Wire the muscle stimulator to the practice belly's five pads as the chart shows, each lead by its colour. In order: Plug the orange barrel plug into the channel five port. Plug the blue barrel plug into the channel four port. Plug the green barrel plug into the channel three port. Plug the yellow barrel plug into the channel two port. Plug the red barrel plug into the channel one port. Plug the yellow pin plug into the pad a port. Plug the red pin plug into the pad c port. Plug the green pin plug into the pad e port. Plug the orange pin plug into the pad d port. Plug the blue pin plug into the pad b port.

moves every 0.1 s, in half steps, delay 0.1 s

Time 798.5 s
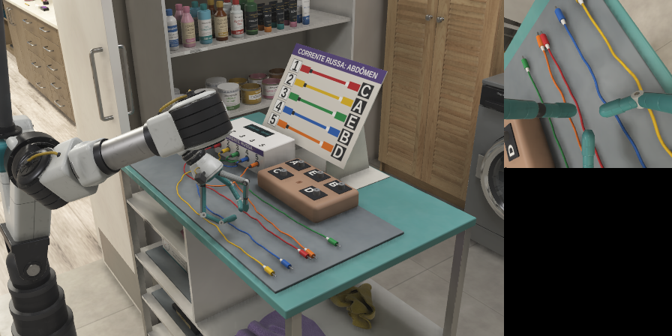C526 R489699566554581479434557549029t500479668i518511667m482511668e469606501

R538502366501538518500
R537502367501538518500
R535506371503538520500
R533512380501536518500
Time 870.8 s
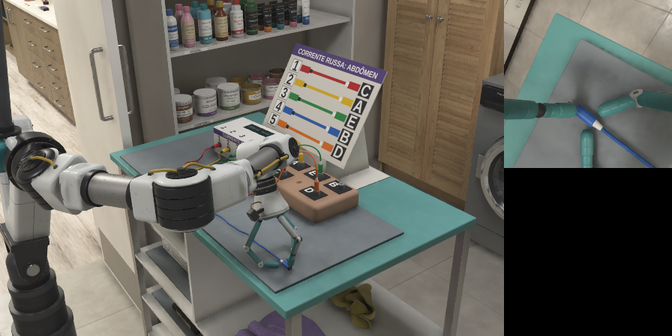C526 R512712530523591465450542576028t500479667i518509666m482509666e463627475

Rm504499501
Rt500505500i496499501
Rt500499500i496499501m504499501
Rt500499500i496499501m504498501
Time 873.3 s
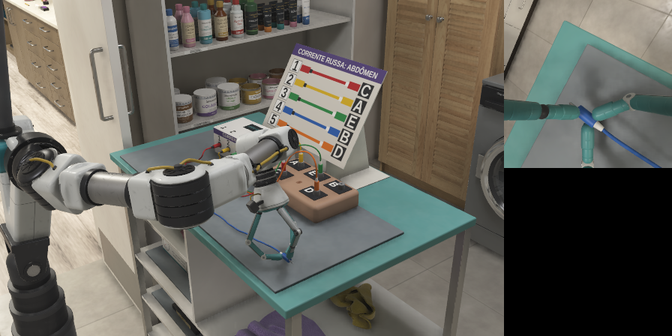C526 R512706530523591465450542576015t500483667i511506666m490505667e463625474

R518446533520508506500
R531428551528512508500m512494493
R538420564535514510500
R545418576540516511500
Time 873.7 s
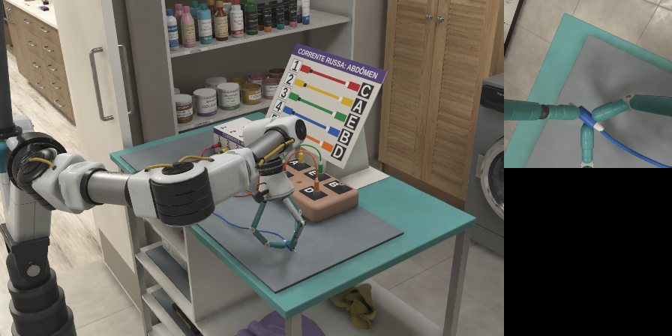C526 R515700535519594473452533581014t500483666i511506666m490505667e463624475

R548422585541518513500
R552426589541518513500
R555434595541518513500e524484552
R557440599542518511500
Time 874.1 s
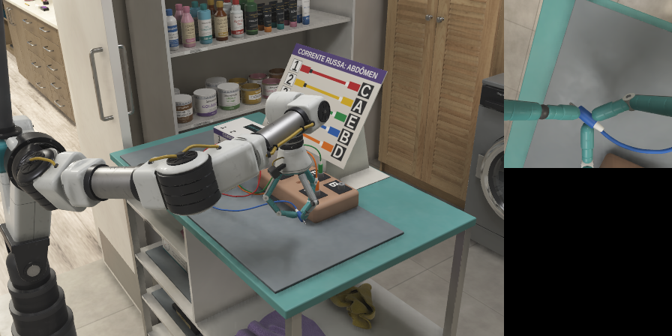C526 R524686552508600496460507591014t500483666i511506666m490505666e467620483

R557448599542518511500
R557456602542516511500
R559464602542516511500
R559474605542518511500
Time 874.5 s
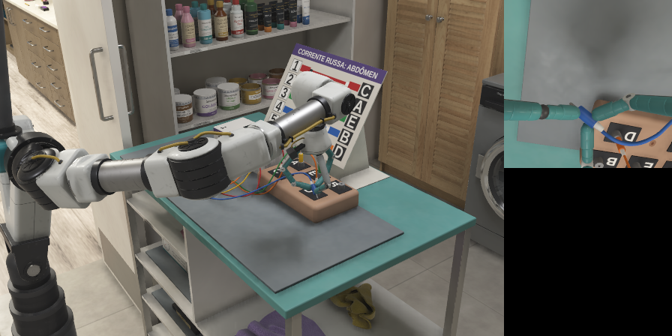C526 R532679568502599516469486594014t500483666i511506666m490505666e470619491

R561484606542518511500
R559496607542518511500
R558506606542518511500
R555520600540518511500
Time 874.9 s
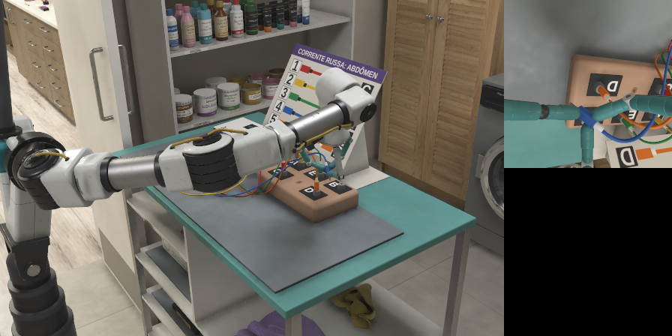C526 R542675587497592538480462590014t500483666i511506666m490505666e475623503

R548532591538518510500
R537542568534516508500
R523546542527512507500
R510542521518508504500
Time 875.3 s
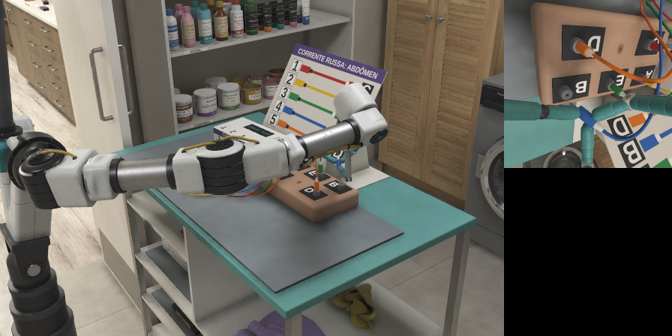C526 R550680604496582557491443582014t500483666i511506666m490505666e478631513

R500534508
R496522504506502500500
R496510501
R497504500
